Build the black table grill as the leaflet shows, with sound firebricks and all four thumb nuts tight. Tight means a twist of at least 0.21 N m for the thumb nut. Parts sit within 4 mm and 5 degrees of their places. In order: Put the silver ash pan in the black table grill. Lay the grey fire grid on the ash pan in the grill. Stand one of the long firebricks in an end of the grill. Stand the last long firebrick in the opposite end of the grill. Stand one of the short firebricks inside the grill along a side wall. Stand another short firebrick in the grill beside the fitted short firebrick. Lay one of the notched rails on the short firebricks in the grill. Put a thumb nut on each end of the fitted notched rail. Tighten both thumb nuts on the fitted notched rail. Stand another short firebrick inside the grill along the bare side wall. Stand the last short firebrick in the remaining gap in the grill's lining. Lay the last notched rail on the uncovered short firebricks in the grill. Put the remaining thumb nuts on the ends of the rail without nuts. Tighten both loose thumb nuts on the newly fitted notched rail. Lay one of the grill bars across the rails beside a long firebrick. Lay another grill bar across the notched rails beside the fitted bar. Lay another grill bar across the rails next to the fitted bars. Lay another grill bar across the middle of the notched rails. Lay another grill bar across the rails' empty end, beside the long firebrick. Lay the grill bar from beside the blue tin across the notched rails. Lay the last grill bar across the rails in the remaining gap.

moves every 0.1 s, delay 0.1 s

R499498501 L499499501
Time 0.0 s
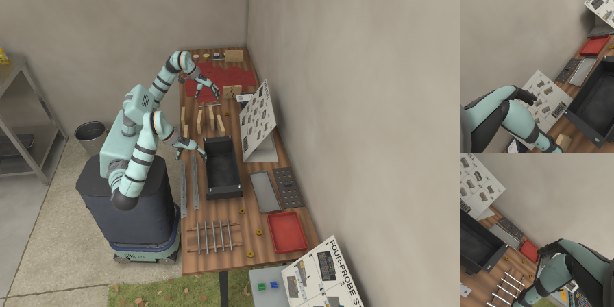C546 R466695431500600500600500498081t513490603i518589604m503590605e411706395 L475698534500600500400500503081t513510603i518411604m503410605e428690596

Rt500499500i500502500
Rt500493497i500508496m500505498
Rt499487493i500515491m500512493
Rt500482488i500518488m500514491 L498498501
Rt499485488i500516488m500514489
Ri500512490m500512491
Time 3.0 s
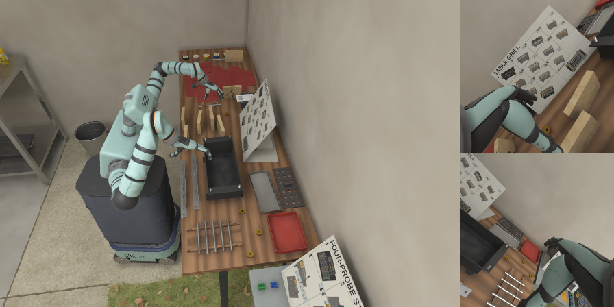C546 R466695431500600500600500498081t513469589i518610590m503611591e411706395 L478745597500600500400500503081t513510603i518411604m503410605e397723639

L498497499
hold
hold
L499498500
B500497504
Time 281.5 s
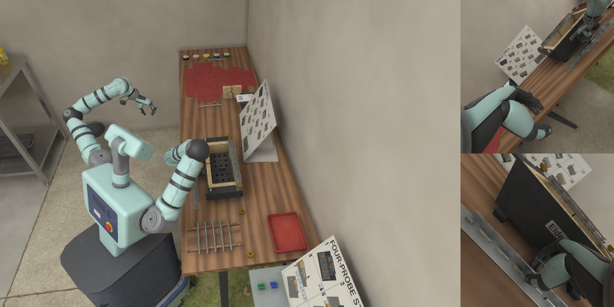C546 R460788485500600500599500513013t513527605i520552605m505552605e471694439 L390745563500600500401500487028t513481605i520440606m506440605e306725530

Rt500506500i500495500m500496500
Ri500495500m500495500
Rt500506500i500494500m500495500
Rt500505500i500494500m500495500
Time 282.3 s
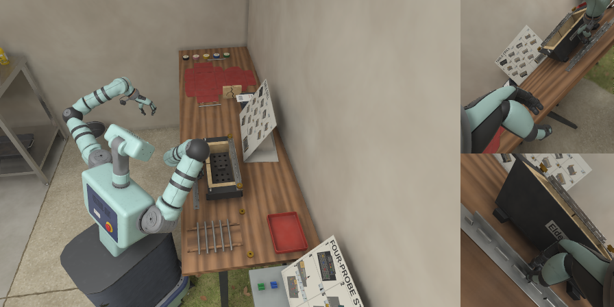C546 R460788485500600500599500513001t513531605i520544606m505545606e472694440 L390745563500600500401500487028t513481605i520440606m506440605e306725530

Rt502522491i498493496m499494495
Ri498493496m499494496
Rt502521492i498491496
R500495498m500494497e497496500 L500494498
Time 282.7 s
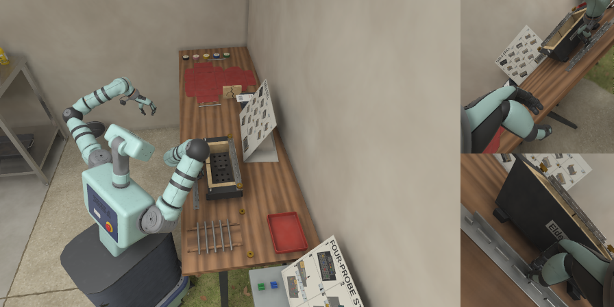C546 R460788485500600500599500513000t512533604i520543606m505544604e472694440 L390745563500600500401500487028t513481605i520440606m506440605e306725530

R500489498e491488499 L500489497501500499500e501494500
R499483498501500499500e488481498 L499483497e500488500
R498478497e487477497 L498479497e501483500
R499473497i498494497e487474495 L498475497e502481501
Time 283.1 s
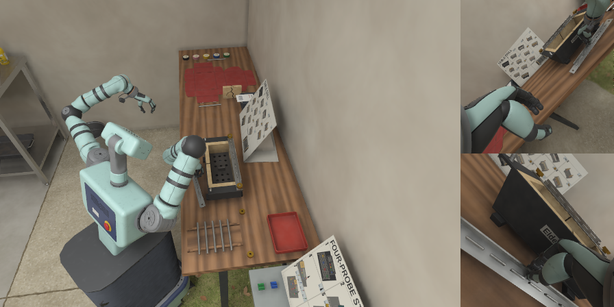C546 R459783485501600501599499513000t511532605i520541605m505544604e468689439 L390740562501600501401501487028t513481605i520440606m506440605e305721529

R500470498e488473493 L499473497e504482503
R501473499e490476495 L500474498e504483503
R501477499t505522491i498496498m499492496e492479497 L501477499e503483502
R500478499e493480498 L501479499e502483501
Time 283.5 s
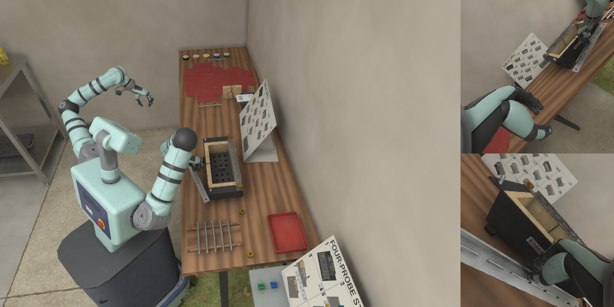C546 R459772485501600501599499513000t511532605i520540605m506545605e462676436 L389728562501600500401501487028t513481605i520440606m506440605e306713530

R500477499e493480498 L500479499e502482501
R500477498e494480498 L500478498e502482500
R500476498e494480497 L500478498e503482501
R500478498e494481498 L500479498e502483500
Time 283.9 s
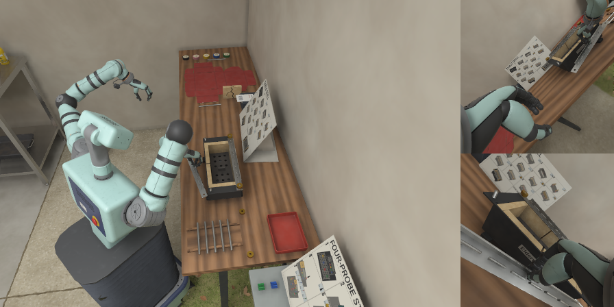C546 R459762485501600501599499513000t511532605i519541605m505544605e458667434 L389719562501600500401501487028t513481605i520440606m506440605e306704529

R500478499e495482498 L501479499e503484501
R500479499e496482498 L501480499e503484501
R500480499t506522491e496483499 L500481499e502484500
R500479499e495482499 L500480498e502484500
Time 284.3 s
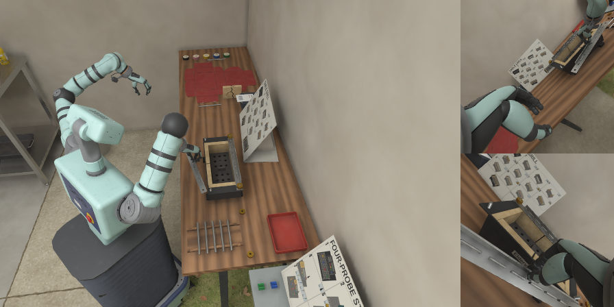C546 R459754485501600501599499513000t511532605i519541605m505544605e456658433 L390711562501600500401501487028t513481605i520440606m506440605e307696529

R500478498e495481498 L500479498e503483500
R500478498e496481498 L500479498e503483500
R501478498e496482498 L500479498e503483500
R501479498e497483499 L501480499e503484500
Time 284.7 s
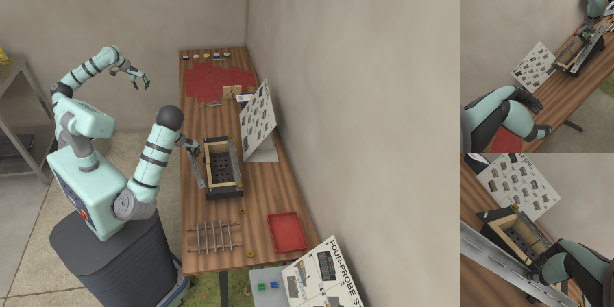C546 R459745485501600501599499513000t511532605i519541605m505544605e453650432 L390702562500600500401501487028t513481605i520440606m506440605e308688529

R500479499e497482499 L501480499e504484501
R500478499e496481499 L500479499e503483500
R500478498e496481499 L500480498e504483500
R500481498e496483501 L500482498e503484500
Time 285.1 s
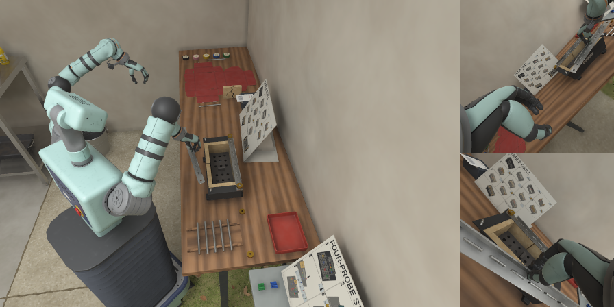C546 R460737485501600501599499513000t511533605i519541605m505544605e451641431 L390694563500600500401500487028t513481605i520440606m506440605e309681529

R500486499500500501500e497486503 L501487498500499500500e502486500
R500491499e498493504 L501493499
R500496498e499499502
R500498498500500500500
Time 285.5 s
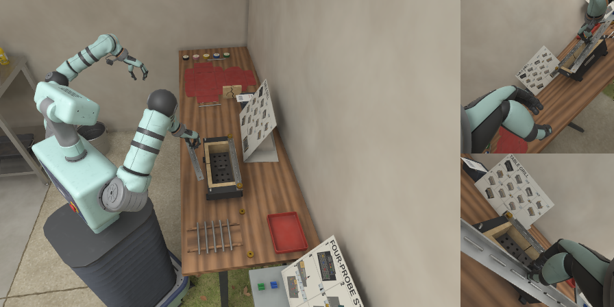C546 R459733485500600500599500513000t512533605i519542605m505544605e450635432 L390690563500600500401500486028t513481605i520440606m506440605e309675528

hold
Rt506522490i499494497
hold
R500495498
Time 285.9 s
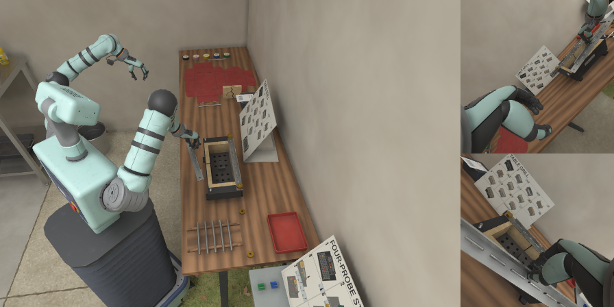C546 R460733485500600500599500513000t512533605i520542605m505544605e450635432 L390690563500600500401500486028t513481605i520440606m506440605e309675528

R500495498
R500495498
hold
R500495499500497500500
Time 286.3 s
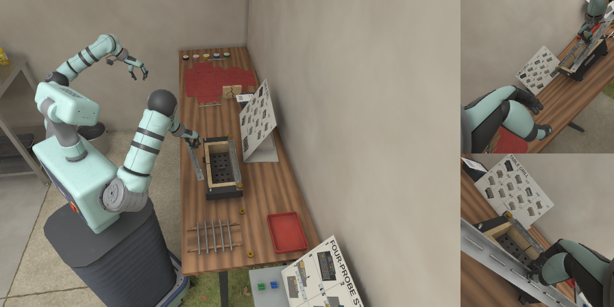C546 R460733485500600500599500513000t512533605i520541605m506545605e450635432 L390690563500600500401500486028t513481605i520440606m506440605e309675528

R500494498499490500500
R500494498499483500500
R501494498500481501500
R501495498499481501500
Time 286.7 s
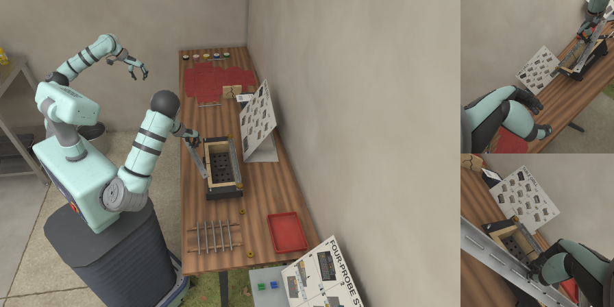C546 R460731485500600499595500531000t512532605i520541605m505544605e452634429 L390690563500600500401500486028t513481605i520440606m506440605e309675528

R501495498499482500500
R502494498499482500500
R502494498499481500500
R502494498500481500500
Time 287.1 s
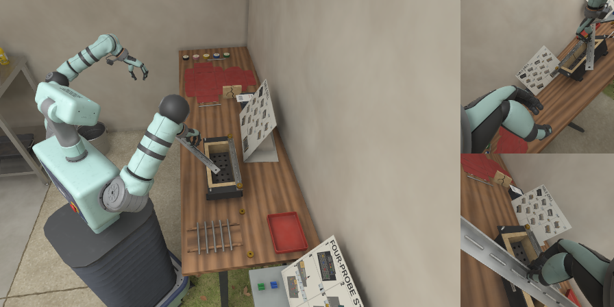C546 R461730485500600497582501557000t512532605i520541605m505544605e460634424 L390690563500600500401500486028t513481605i520440606m506440605e309675528

R503495498500482500500
R504495498499482500500
R504495498499481501500
R504496498499481501500
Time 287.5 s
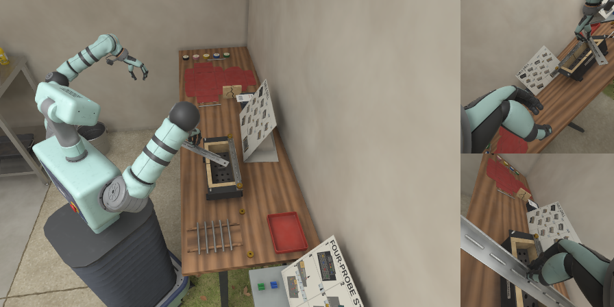C546 R462729485502600497563502578000t512532605i520541605m505544605e468636417 L390690563500600500401500486028t513481605i520440606m506440605e309675528

R505498498499482500500
R505499498500482499500
R504500498500481500500e512507490
R503500498499481500500
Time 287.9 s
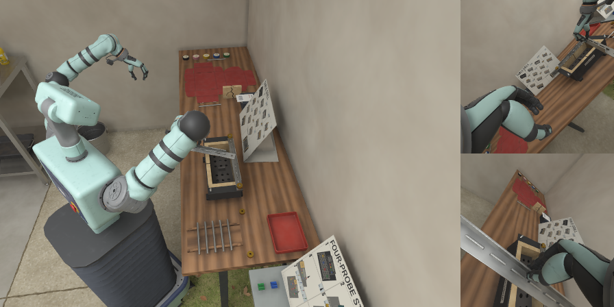C546 R464730485503600496538502592000t512533605i520542605m505544605e476639411 L390690563500600500401500486028t513481605i520440606m506440605e309675528

R503501498499482500500
R503502498500482500500
R503502499500481499500
R502503499500481499500t506523490i497494497m499493497e509511496
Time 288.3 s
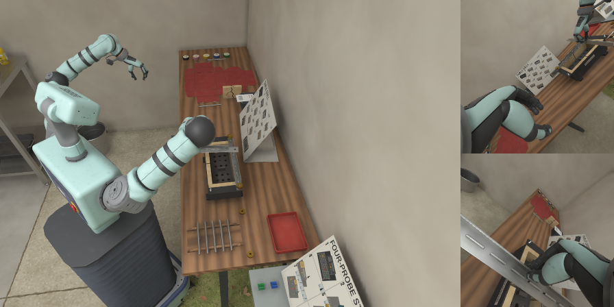C546 R466731485505600496510503599000t513533605i520542605m505544605e480642407 L390690563500600500401500486028t513481605i520440606m506440605e309675528

R501503498500482500500
R501503497500482500500
R501503497499481499500
R501503498499481499500
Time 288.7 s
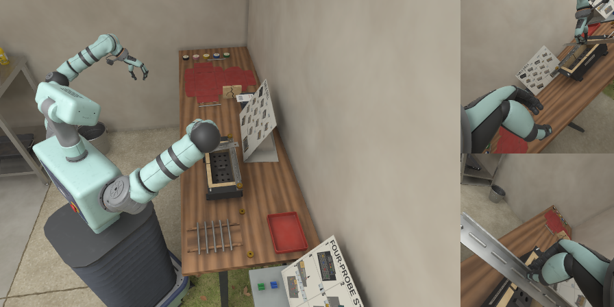C546 R467734485506600498482503598000t513533605i519542605m505544605e484646405 L390690563500600500401500486028t513481605i520440606m506440605e309675528

R500503498500481499500
R501503498501481499500
R501503498500481499500
R500503497500481499500
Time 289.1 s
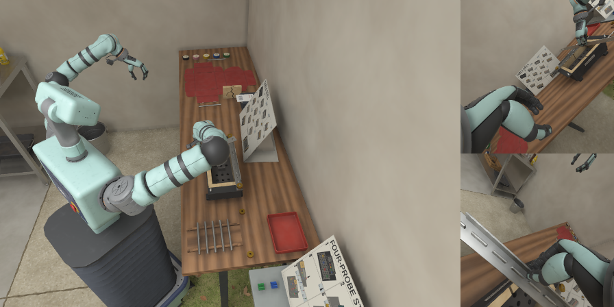C546 R467736485508600499455504589000t513533605i519542605m505544605e491657402 L390690563500600500401500486028t513481605i520440606m506440605e309675528

R500503498500481499500
R500503498500481499500
R499503498501481499500
R499502498501481499500
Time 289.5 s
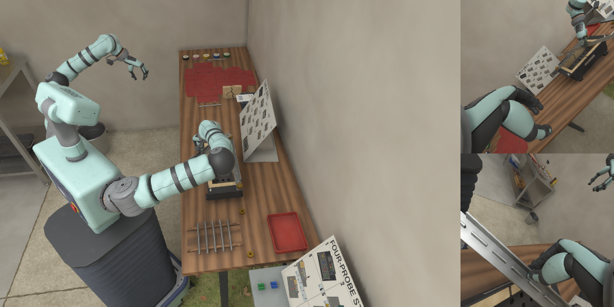C546 R467739485509600502431505573000t513533605i519542605m505544605e495668402 L390690563500600500401500486028t513481605i520440606m506440605e309675528

R500502498500481499500
R500502498500482499500
R500501499500482499500
R500501498501481499500e498511512
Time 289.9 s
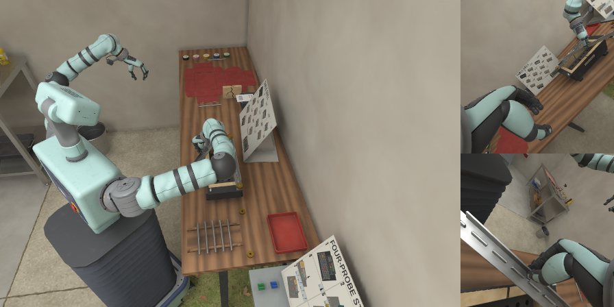C546 R468741485509599505414506550000t513533605i519542606m505544605e496676404 L390690563500600500401500486028t513481605i520440606m506440605e309675528

R500501498501481499500
R499501498500482499500
R499501498500482499500
R499500498501482500500
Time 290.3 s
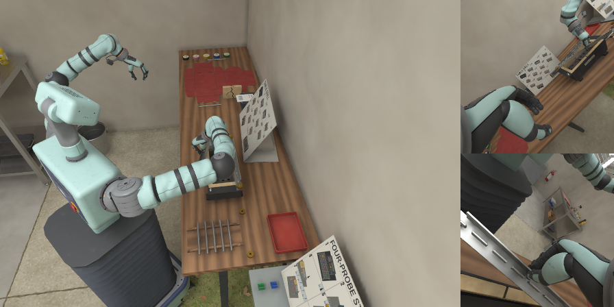C546 R468742485508599509403506523000t513533605i519542606m505544605e495680408 L390690563500600500401500486028t513481605i520440606m506440605e309675528

R500500498501482500500e496513513
R500499499501482499500t504523490i499493497
R500499498501484499500
R500499498500488499500e496508509
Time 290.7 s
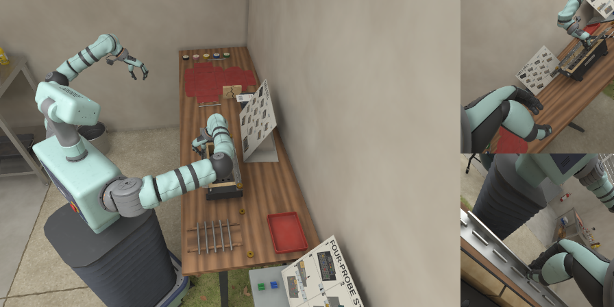C546 R468743485506599512400506496000t513533605i519542606m505544605e494685412 L390690563500600500401500486028t513481605i520440606m506440605e309675528

R500498498500494499500
R499498498
hold
hold
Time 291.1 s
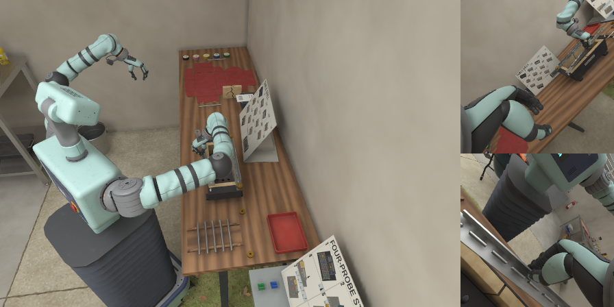C546 R468744485505599512401507487000t512533605i520542605m505544605e493687414 L390690563500600500401500486028t513481605i520440606m506440605e309675528

hold
R500498498
hold
R500498498
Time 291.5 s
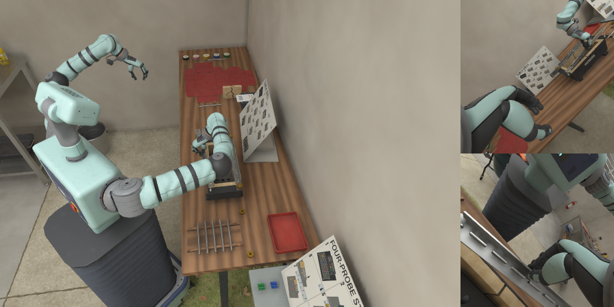C546 R468744485505599512401507488000t512533605i520542605m505544605e493687414 L390690563500600500401500486028t513481605i520440606m506440605e309675528

hold
hold
hold
hold
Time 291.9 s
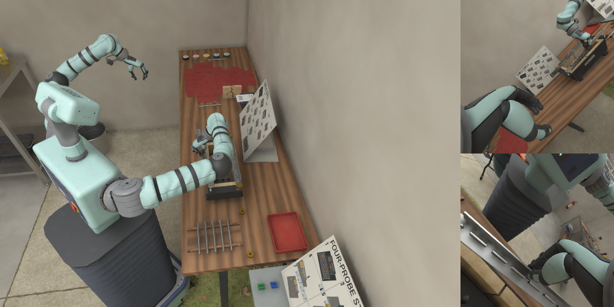C546 R468744485505599512401507488000t512533605i520542605m505544605e493687414 L390690563500600500401500486028t513481605i520440606m506440605e309675528

R500498499501500499500
R500499498501501498500
R501499498502502497500
R502500498502503496500
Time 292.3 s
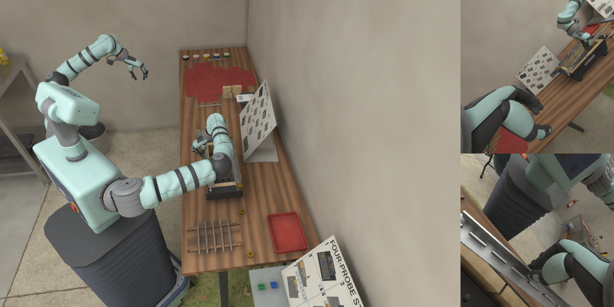C546 R468745485507599513401509489000t512533605i520542605m505544605e493687414 L390690563500600500401500486028t513481605i520440606m506440605e309675528

R502501497503504495500
R502502497503504494500
R503502497503505494500
R503502497503505494500
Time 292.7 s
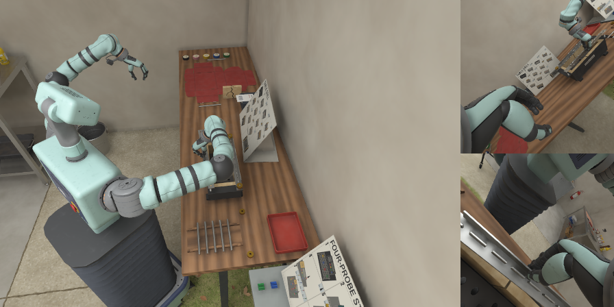C546 R470746485516597517402517495000t512533605i520542605m505544605e494687411 L390690563500600500401500486028t513481605i520440606m506440605e309675528

R502501497503504495500
R501501498503503496500
R501500498502502497500
R501499498501501498500
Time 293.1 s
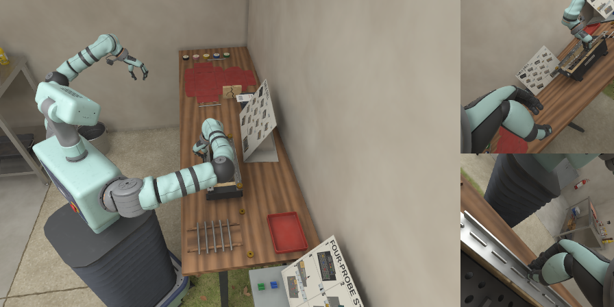C546 R471748485524595519403524502000t512533605i520542606m505544605e495686409 L390690563500600500401500486028t513481605i520440606m506440605e309675528

hold
hold
hold
hold
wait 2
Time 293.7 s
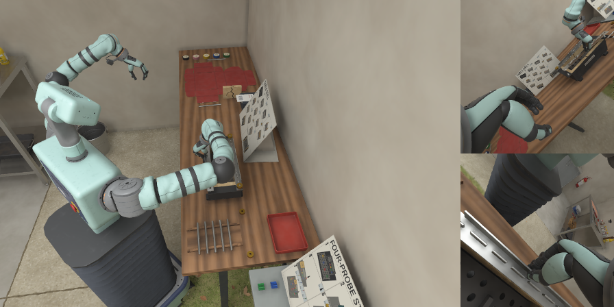C546 R471749485525595520403525502000t512533605i520543606m505544605e495686408 L390690563500600500401500486028t513481605i520440606m506440605e309675528

hold
R501498498
R501499498
R500500498
R500500498
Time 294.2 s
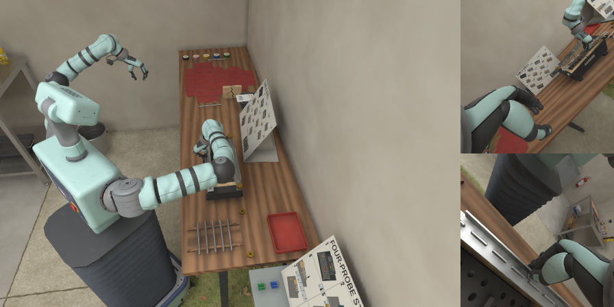C546 R471749485525595520403525502000t512533605i520543606m505544605e495686408 L390690563500600500401500486028t513481605i520440606m506440605e309675528

R499500499
R498500499
R499499500
R500499500
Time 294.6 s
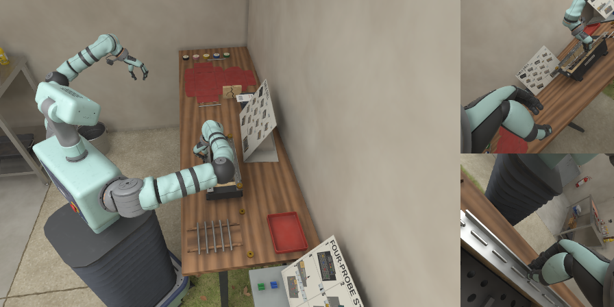C546 R471750485525595520403525502000t512533605i520543606m505544605e495687409 L390690563500600500401500486028t513481605i520440606m506440605e309675528

R501498500
R501498499
R501498498
R500498497
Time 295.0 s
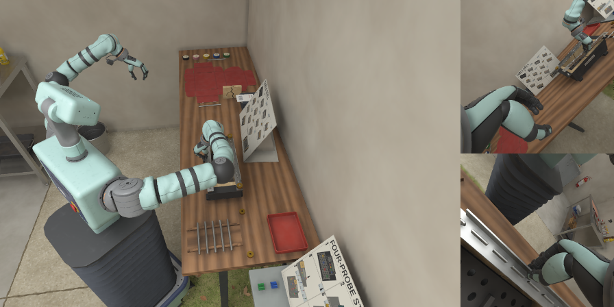C546 R472751486525595519403525502000t512533605i520543606m505544605e495688409 L390690563500600500401500486028t513481605i520440606m506440605e309675528

R499498497
R498500498
R498503499498500499500
R498504500496500499500
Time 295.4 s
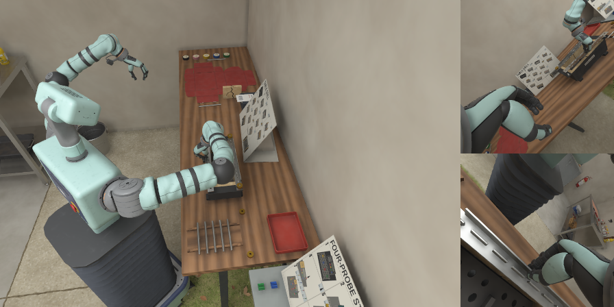C546 R472752485525595519403525502000t512533605i520543606m505545605e495688409 L390690563500600500401500486028t513481605i520440606m506440605e309675528

R498504500496499500500
R499504500497499500500
R499502499498500499500
hold
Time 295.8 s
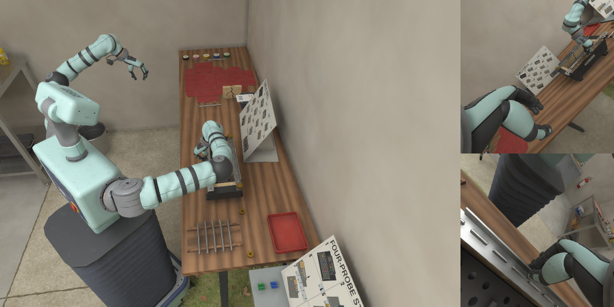C546 R471755486525596514403525500000t512533605i520543606m505545605e493689413 L390690563500600500401500486028t513481605i520440606m506440605e309675528

hold
hold
R500497498501500501500i498493497m500492495
R500496498501500502500
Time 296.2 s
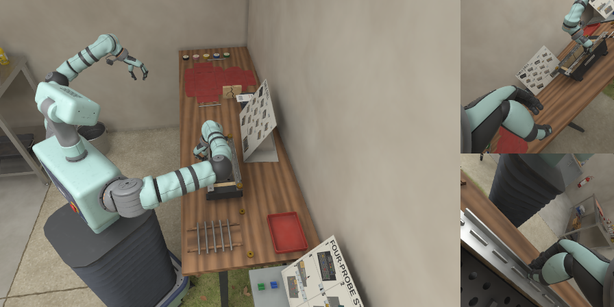C546 R471755486526596513403526500000t512533605i520543606m505545605e493689413 L390690563500600500401500486028t513481605i520440606m506440605e309675528

R501495498502500503500
R501492497502500504500
R501490497503499505500
R501489497503499506500
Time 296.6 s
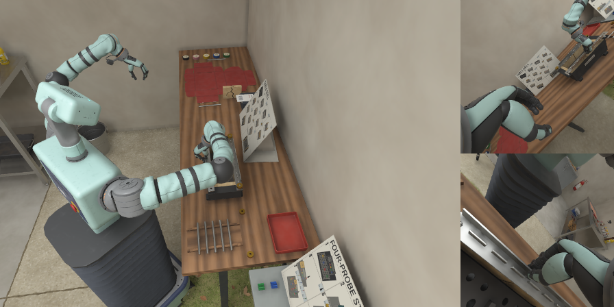C546 R471753485520597516402520500000t513533605i520543606m507545605e494690411 L390690563500600500401500486028t513481605i520440606m506440605e309675528

R501490497503500507500
R501490497504500506500
R501491497503499505500
R500492497502499505500e501500498
